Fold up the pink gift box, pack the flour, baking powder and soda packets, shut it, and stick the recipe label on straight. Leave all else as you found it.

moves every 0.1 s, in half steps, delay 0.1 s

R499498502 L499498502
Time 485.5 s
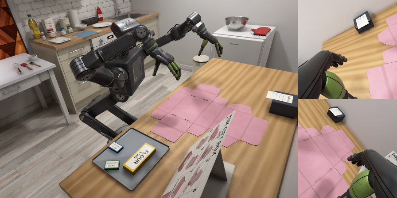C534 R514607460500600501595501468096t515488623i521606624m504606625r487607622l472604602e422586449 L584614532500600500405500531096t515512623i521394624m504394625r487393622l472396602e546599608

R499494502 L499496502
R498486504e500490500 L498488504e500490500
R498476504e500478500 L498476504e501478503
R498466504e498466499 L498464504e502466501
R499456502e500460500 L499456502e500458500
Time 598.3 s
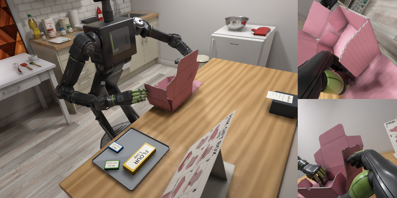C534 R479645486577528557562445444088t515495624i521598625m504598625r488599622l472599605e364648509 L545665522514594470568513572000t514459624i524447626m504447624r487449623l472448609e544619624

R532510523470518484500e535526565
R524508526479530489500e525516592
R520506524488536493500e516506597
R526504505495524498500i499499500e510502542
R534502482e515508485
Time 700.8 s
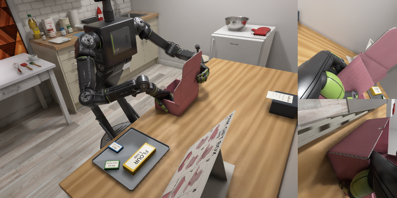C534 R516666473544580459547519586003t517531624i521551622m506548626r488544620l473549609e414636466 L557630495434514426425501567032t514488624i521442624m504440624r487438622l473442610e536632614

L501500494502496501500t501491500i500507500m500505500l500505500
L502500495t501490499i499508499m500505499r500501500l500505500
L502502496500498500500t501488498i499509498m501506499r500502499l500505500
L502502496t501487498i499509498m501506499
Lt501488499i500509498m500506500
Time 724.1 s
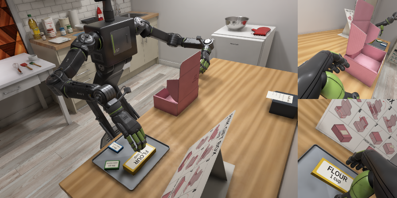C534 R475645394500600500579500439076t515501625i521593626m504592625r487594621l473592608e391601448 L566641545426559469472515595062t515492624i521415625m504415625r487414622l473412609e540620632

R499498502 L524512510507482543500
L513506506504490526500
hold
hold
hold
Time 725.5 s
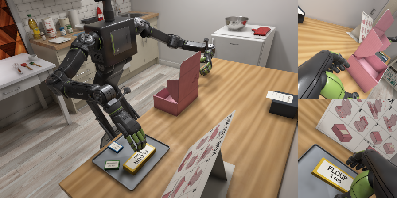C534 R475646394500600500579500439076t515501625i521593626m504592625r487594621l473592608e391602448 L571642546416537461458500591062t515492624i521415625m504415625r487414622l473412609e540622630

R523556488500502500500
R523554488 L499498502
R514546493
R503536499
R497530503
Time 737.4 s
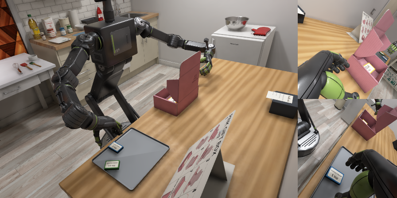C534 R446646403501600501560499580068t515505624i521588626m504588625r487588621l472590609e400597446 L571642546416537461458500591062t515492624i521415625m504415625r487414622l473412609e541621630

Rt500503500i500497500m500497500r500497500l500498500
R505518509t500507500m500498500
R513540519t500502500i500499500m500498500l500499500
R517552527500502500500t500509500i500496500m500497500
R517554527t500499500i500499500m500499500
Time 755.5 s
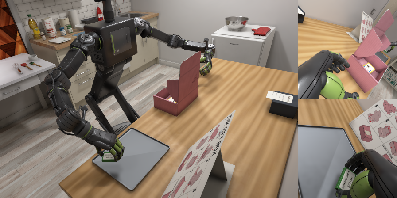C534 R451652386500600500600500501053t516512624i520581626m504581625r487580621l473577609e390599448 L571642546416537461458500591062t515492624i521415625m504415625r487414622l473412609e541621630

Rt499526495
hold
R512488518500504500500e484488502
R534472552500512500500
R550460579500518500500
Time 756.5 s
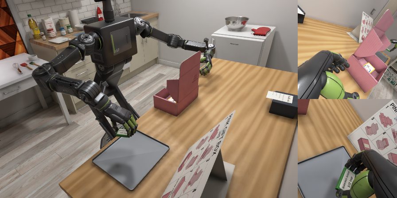C534 R466641410499600499598501482053t515512624i520581626m504581625r487580621l473577609e377593450 L571642546416537461458500591062t515492624i521415625m504415625r487414622l473412609e541621630

R534490607503520499500
R533492609503520499500
R535494609503520499500
R535494609502522501500
R534494607502522501500e550518485
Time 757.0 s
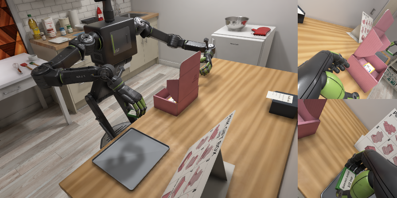C534 R476639439500600500593500464053t515512624i520581626m504581625r487580621l473577609e377594450 L571642546416537461458500591062t515492624i521415625m504415625r487414622l473412609e541621630

R532494606501520498500
R534492607501520498500
R534494607502520501500
R540494603502518501500t498526495
R551494599500516500500
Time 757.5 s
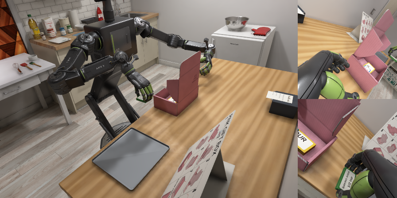C534 R486638468500600500584500446053t515512624i520581626m504581625r487580622l473577609e397601447 L571642546416537461458500591062t515492624i521415625m504415625r487414622l473412609e541621630

R563496591500514500500e642524519
R574498581
R581498568500506500500
R589500556t501526495
R593510537500502500500
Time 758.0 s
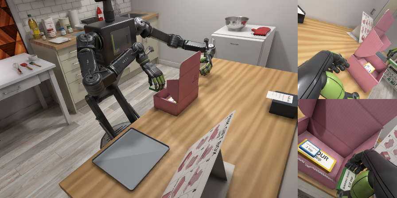C534 R504637491500600500578500437053t513512624i520580626m504581625r487580621l473577609e432608453 L571642546416537461458500591062t515492624i521415625m504415625r487414622l473412609e541621630

R594524504
R579548484e533506523
R548580480
R520584485501500498500
R501556492t502526496i500485498
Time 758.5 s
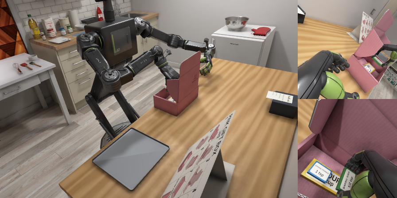C534 R526648493499600500577501437054t514512624i520580626m504581625r487580621l473577609e447611462 L571642546416537461458500591062t515492624i521415625m504415625r487414622l473412609e541621631

R497528497
R496518498
R496518500
R496518498
R496514498
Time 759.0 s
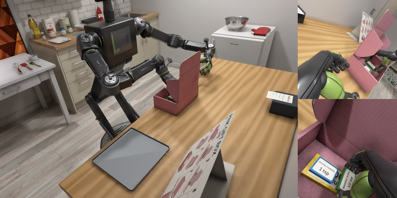C534 R527658493499600500577501437054t514512624i521580626m504580625r487580621l473577609e445616463 L571642547416537461458500591062t515492624i521415625m504415625r487414622l473412609e541621631

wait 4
R498500499
R496500498
hold
Rt502527496
hold
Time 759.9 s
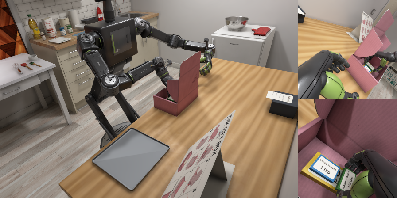C534 R527660493500600500577500437054t514512624i521580626m504580625r488580621l473577609e444617463 L571642546416537461458500591062t515492624i521415625m504415625r487414622l473412609e541621630

hold
R496496498t501515498i500492499m500495499r500498500 L493512466t500510500i500490500m500490500r500490500l500491497
R496488498t500501500i500499500m500499500r500499500 L489526432t501519500i500483500m500480500r500483500l500486494
R495456502t499498500i500502500m500502500r500502500l500502500 L487532416t500518499m500481500l500487494
R490422507t499496500i500504500m500504500r500505500l500505500e517464492 L488532418500498500500t500511498i500492499l500492496
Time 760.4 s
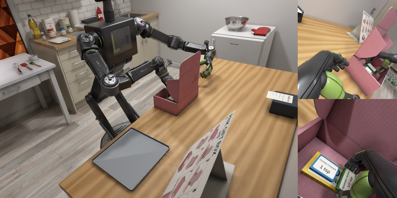C534 R527659492499600500577501437055t516511624i521581626m503580625r487580621l473577609e444616463 L570645539416537461458500591081t515501625i521405626m504405626r487405622l472404606e541623625

R486410518t499493500i500509500m500510500r500509500l500511500e520458494 L486530422i500496499r500494500
R480410526t500493500i500509500r500509500l500512499e522462499 L486528426i500497499l499496498
R477414533t500496500i500505500m500505500e525466502 L490516454
R474418534l500504499e527460503 L494506484
R473416536t500501500e527436499
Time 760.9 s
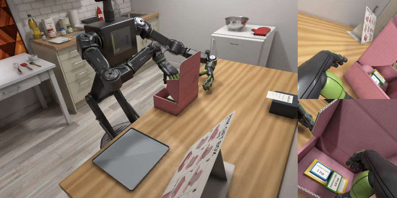C534 R523638497500600500577500437073t515502625i521590626m503590625r487590622l472590609e449607462 L567653520416537461458500591096t515512623i521395624m504394626r487393622l472396602e541627609

R476422535e524416495
R484452521e513438495
Re504480500
R496496498
R496498498
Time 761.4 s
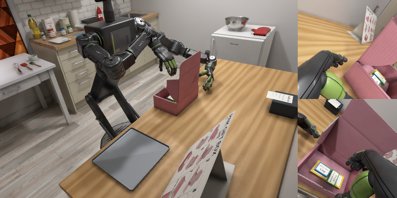C534 R519623504500600500577500437072t515503625i521590626m503590625r487590621l472592608e454593461 L567654520416537460457500590096t515512623i521395624m504394626r487393622l472396602e541627609

hold
L497496501
hold
R497498501 L496494500
hold
hold
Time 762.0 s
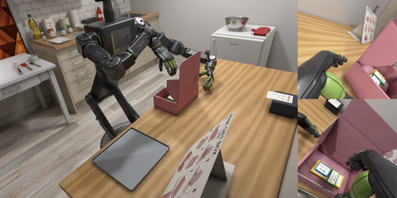C534 R519623504499600500577501437072t515503625i521590626m503590625r487590621l472592608e454593461 L567653520416537460457500590096t515512623i521395624m504394626r487393622l472396602e541626609

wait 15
R508460506491500490500t500504500i500496500m501495500r500495500l500494501e509446500 L477500477
R521420511485500480500e517394505 L458504455e494510493
R526404516482500477500m500495500r500495500l500494500e520390515 L450504450e489514484
R526408516482500477500t500504500i500496500m500495500r500495500l500496500e518420523 L454502456e488514484
R527410512481500479500t500504500i500496500m500495500r500495500l500496500 L462502477
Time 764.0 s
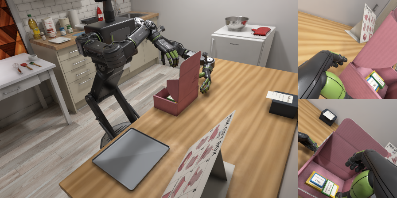C534 R523609506511599491576486437064t515507625i521587626m504585625r487586621l472585609e456576463 L561654513416537460457500591096t515512623i521395624m504394626r487393622l472396602e540629608

R533412506483500479500i500496500m500495500r500495500l500495500 L473500501
R546424494488500484500t500504500i500496500m500495500r500495500 L486498511
R562440479491500490500t500504500i500496500m500495500r500495500l500496500
R572454466t500504500i500495500m500495500r500495500l500495500
R576464457t500504500i500495500m500495500r500495500l500495500e513486519
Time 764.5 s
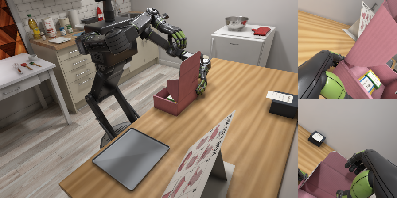C534 R536589505526594478573466440052t515512625i521581626m504578625r488578622l472579609e461564469 L555655511416537460457500590096t515512623i521394624m504394626r487393622l472396602e538631610

R576480452t500504500i500495500m500495500r500495500l500495500e514494517
R569500452t500505500i500494500m500495500r500495500l500495500e514508513
R540528469t500505500i500494500m500495500r500495500l500495500e508522501
R511552490t500505500i500494500m500495500r500495500l500495500
R496558498t500505500i500494500m500495500r500495500l500495500
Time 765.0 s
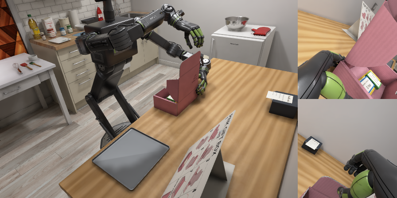C534 R555586494526594477573466440038t515519625i521572626m504570625r488570622l472571609e464564473 L555655511416537460457500590096t515512623i521394624m504394626r487393622l472396602e538631610

R494550499t500505500i500494500m500495500r500495500l500495500
R496540500t500506500i500494500m500495500r500495500l500495500
R496530500t500506500i500494500m500495500r500495500l500495500
R496516500t500506500i500494500m500495500r500495500l500495500
R496508500t500506500i500493500m500495500r500495500l501494500
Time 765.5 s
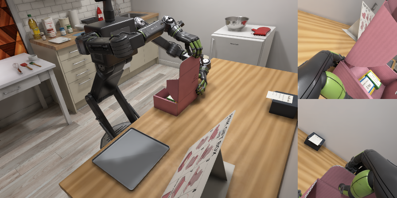C534 R555599494526594477573465441021t515526625i521563626m504562625r488563622l472563609e464572471 L555655511416537460457500590096t515512623i521394624m504394626r487393622l472396602e538631610

Rt500506500i500493500m500495500r500495500l501494500
Rt500506500i500493500m500495500r500495500l500494500
Rt500506500i500493500m500495500r500495500l500495500
R496496500499500497500t500506500m500495500r500495500l500498500
R491498505490500487500t501508498i500495498m500499499r500493500l501498499
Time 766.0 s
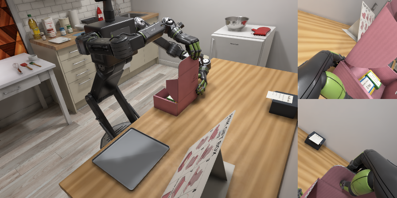C534 R555600494526594477573465441005t515534625i521553626m504555626r488555622l472555610e464572470 L555655511416537460457500590096t515512623i521394624m504394626r487393622l472396602e538631610

R485500509482500477500t502521492i499490495m500497497l501498499e497502497
R483502510477500472500t504532484i499485492m500495496e497504497
R483504510477498472500t505535482i499485492m500494497r501495498e499510497
R484504511478494471500t505536483i499484493m500494498r501494497e496514494
R483504510478492471500t505534484i501484493m501493498l501497499e493516490
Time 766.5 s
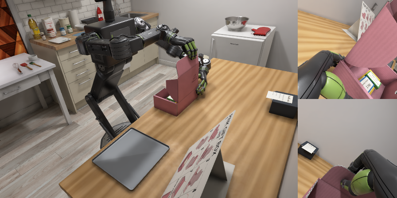C534 R552601496543583464565444448000t515537624i518549625m504551623r487550623l472554609e463574469 L555655511416537460457500590096t515512623i521393624m504394626r487393622l472396602e538631610

R483506510479490469500t505533484i500483492m501493497e494516493
R483508508479490469500m501495498l500499500
R486508507479488469500 Li499502501
R486510507480488467500
R487512505480490467500e499524497
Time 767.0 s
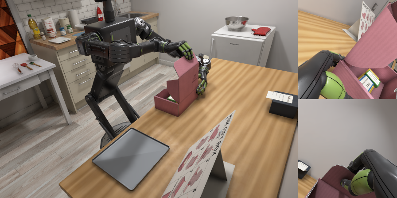C534 R549602498566560455550420467000t515536624i521549625m505549624r487548622l473553609e461578466 L555655511416537460457500590096t515512623i521393624m504394626r487393622l472396602e538631610

R487512505480490467500 Li500502501
R489514504482492466500m500494497l500499500e502542501 Le500500496
R492514503482494466500e502558505 Li501502501
R492516503482498466500e499566506 Li501502501
R492514503484500467500i498484493m501494496l501498499e501564512
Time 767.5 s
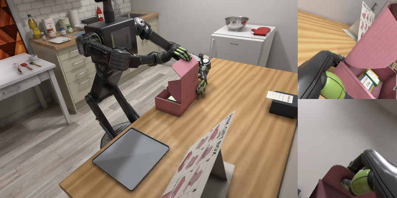C534 R547605500583530453527405486000t515536624i521550625m504549624r487549622l473553609e460587466 L555655511416537460457500590096t515512623i520395624m504394626r487393622l472396602e538631610

R495510502490500478500e500544509
R496502500e500518504
L496496500
hold
hold
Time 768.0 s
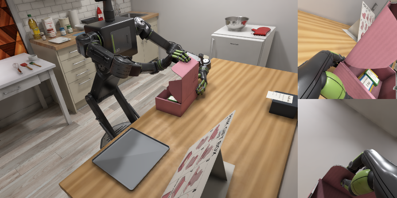C534 R546607501586514452513401494000t515536624i523549625m505549623r487549622l473552609e460595467 L555655511416537460457500590096t515512623i521395624m504394626r487393622l472396602e538631610

Li501501500
R499496497 L496498498
L495498498
R499496497 Li500498499
hold
Li500496499
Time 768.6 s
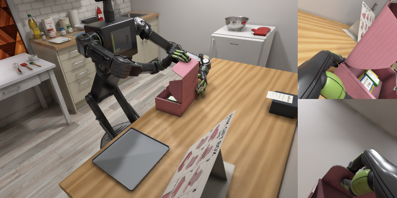C534 R547607500586515452513401494000t515536624i523549625m505549623r487549622l473553609e460595467 L555655511416537460457500590096t515512623i521398625m504394626r487393622l472396602e538631610

Rt505534484m499493496r502494497l502498499 Li500495498
hold
Li500497499
Li500497499
Li500497499
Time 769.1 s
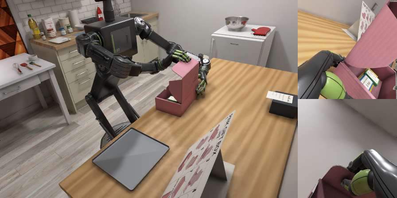C534 R547606500586515452513401494000t515536624i523549625m503549623r488549622l474553609e460595467 L555655511416537460457500590096t515512623i521394624m504394626r487393622l472396602e538631610

R495494498503494503500t503519493i498491496m501496498r500497499l500499500e488500488
R489488491509486515500t500502500i500499500m500499500r500499500l500501500e460496463
R483478488515484526500t500498500i500502500m500502500r500502500l500502500 Li500501500
R482470492518494534500t500496500i500504500m499504500r500504500l500505500 Li500502501
R475458507517502536500t500493499i501510499m499511500r500514500l500508500
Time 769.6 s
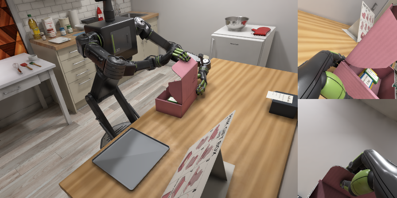C534 R545604499586531460528405487004t515532625i523552626m503550623r488549622l474554609e454593461 L555655511416537460457500590096t515512623i521393623m504394626r487393622l472396602e538631610

R459444524515504531500t500487499i501521499m500517501r500517500l499513501e494448489
R456436526508496517500i499521497m501516502r500514500l498514501e491448490
R474440519498484495500t500496500i498512499r500509500l499511500 Li500501500
R494446508492472479500i498502500r500505500
R504452502491468472500t500504500l500503500
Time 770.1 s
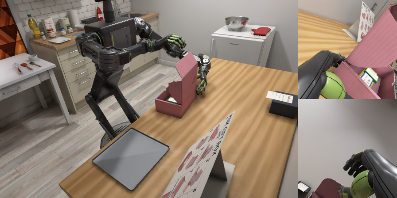C534 R538590504584545468542411484035t515521624i522572624m504569625r488568622l472570609e450582457 L555655511416537460457500590096t515512623i521394624m504394626r487393622l472396602e538631610

R504462500492474474500
R502482501495486487500l500501500 L497498501
hold
hold
hold
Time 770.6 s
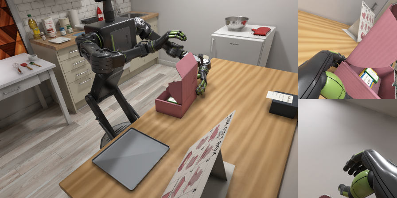C534 R539584504593531480531405494031t515524624i522570625m504570625r488570622l473573609e443582453 L555655511416537460457500590096t515512623i521394624m504394626r487393622l472396602e538631610

hold
hold
R496498500
R495500502
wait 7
R505504489500498500500t500504500i499492500m500495500r500495500l500495500e492496494
